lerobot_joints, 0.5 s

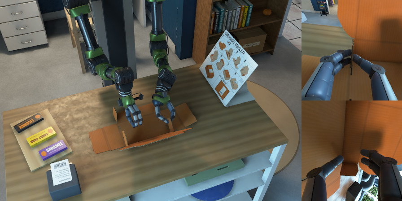R joints -13 23 97 -7 -109 -3, 698 -106 84, 78 9 -63, 60 23 77, 41, tips 0 -29 144, 12 29 146, -12 29 146. L joints -13 10 95 41 -45 65, 712 56 57, 90 1 -44, 1 -100 0, 0, tips 0 7 144, 12 -7 146, -12 -7 146. Torso joints 527. Base. Camera 1705 -360 1241, -68 22 -70, 33 94 -2
{"right_j1.pos": -12.8, "right_j2.pos": 23.2, "right_j3.pos": 97.0, "right_j4.pos": -7.4, "right_j5.pos": -109.0, "right_j6.pos": -3.1, "right_grip.pos": 33, "right_thumb_x.pos": 0.0, "right_thumb_y.pos": -29.0, "right_thumb_z.pos": 144.2, "right_index_x.pos": 11.5, "right_index_y.pos": 29.1, "right_index_z.pos": 145.7, "right_middle_x.pos": -11.5, "right_middle_y.pos": 29.5, "right_middle_z.pos": 145.6, "left_j1.pos": -12.6, "left_j2.pos": 9.5, "left_j3.pos": 95.5, "left_j4.pos": 41.1, "left_j5.pos": -45.4, "left_j6.pos": 65.2, "left_grip.pos": 0, "left_thumb_x.pos": 0.0, "left_thumb_y.pos": 7.0, "left_thumb_z.pos": 144.0, "left_index_x.pos": 11.5, "left_index_y.pos": -6.8, "left_index_z.pos": 146.0, "left_middle_x.pos": -11.5, "left_middle_y.pos": -6.6, "left_middle_z.pos": 145.7, "t1.pos": 526.8, "forward.pos": 0.0, "left.pos": 0.0, "turn_left.pos": 0.0}

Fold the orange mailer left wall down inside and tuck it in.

{"right_j1.pos": -10.6, "right_j2.pos": 31.6, "right_j3.pos": 88.3, "right_j4.pos": -34.2, "right_j5.pos": -110.0, "right_j6.pos": -71.7, "right_grip.pos": 29, "right_thumb_x.pos": 0.0, "right_thumb_y.pos": -27.0, "right_thumb_z.pos": 145.9, "right_index_x.pos": 11.5, "right_index_y.pos": 26.2, "right_index_z.pos": 146.7, "right_middle_x.pos": -11.5, "right_middle_y.pos": 26.0, "right_middle_z.pos": 146.6, "left_j1.pos": -12.5, "left_j2.pos": 9.5, "left_j3.pos": 94.8, "left_j4.pos": 41.4, "left_j5.pos": -45.6, "left_j6.pos": 64.9, "left_grip.pos": 0, "left_thumb_x.pos": 0.0, "left_thumb_y.pos": -18.5, "left_thumb_z.pos": 128.3, "left_index_x.pos": 11.5, "left_index_y.pos": 14.7, "left_index_z.pos": 134.6, "left_middle_x.pos": -11.5, "left_middle_y.pos": 14.3, "left_middle_z.pos": 134.9, "t1.pos": 526.6, "forward.pos": 0.0, "left.pos": -0.1, "turn_left.pos": 0.0}
